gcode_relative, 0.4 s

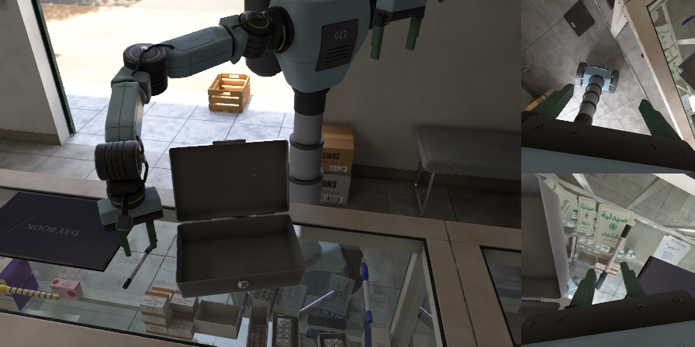R 314 -715 1042, 1 2 -100, -18 -98 -2, 41. L 350 -67 1344, 0 0 -100, 0 -100 0, 110. Camera 977 -870 1660, -68 47 -57, 57 82 0

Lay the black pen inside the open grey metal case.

T1 G91 G1 X-0.2 Y-0.2 Z-9.2 A-0.6 B0.2 C-16.0 S38.1
